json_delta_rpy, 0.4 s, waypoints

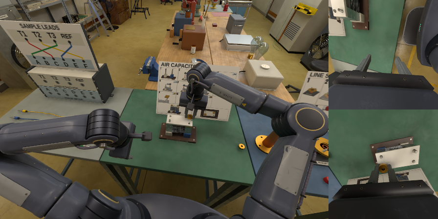R 488 -48 134, 0 0 -100, 10 99 0, 24. L 289 170 153, 30 -4 -95, -95 0 -30, 70. Base. Camera 52 13 630, 68 10 -73, 14 -99 0

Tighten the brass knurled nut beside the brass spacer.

{"right": {"position": {"x": 0.3, "y": -1.3, "z": -0.4}, "rotation": {"roll": -0.1, "pitch": 0.0, "yaw": -56.1}, "grip": 0.14}, "left": {"position": {"x": -0.1, "y": -0.7, "z": 0.5}, "rotation": {"roll": -0.4, "pitch": 0.3, "yaw": -0.1}}, "base": {"forward": -0.3, "left": -0.1, "turn_left": 0.0}}
